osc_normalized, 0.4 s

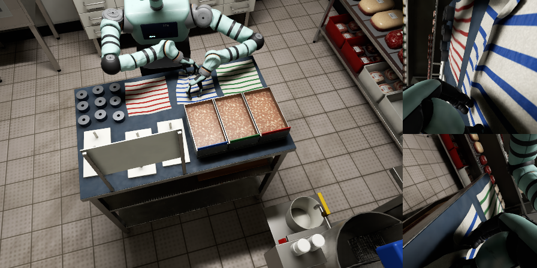R 322 137 863, 31 7 -95, -13 99 3, 23, tips 11 30 104, 17 61 105, 4 69 105. L 474 154 862, 55 2 -83, -13 99 -6, 30, tips 12 -29 103, 16 -73 107, 3 -70 105. Base. Camera 1399 67 2075, -50 6 -87, 12 99 0

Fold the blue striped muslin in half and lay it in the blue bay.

[0.003, 0.007, 0.005, 0.000, 0.000, 0.000, -0.11, -0.014, -0.217, 0.041, 0.002, 0.151, 0.021, 0.000, 0.057, 0.006, 0.000, 0.003, 0.000, 0.000, 0.000, 0.000, -0.10, -0.009, 0.190, 0.036, -0.003, -0.105, 0.003, 0.000, -0.044, 0.002, 0.000, 0.000, 0.000]
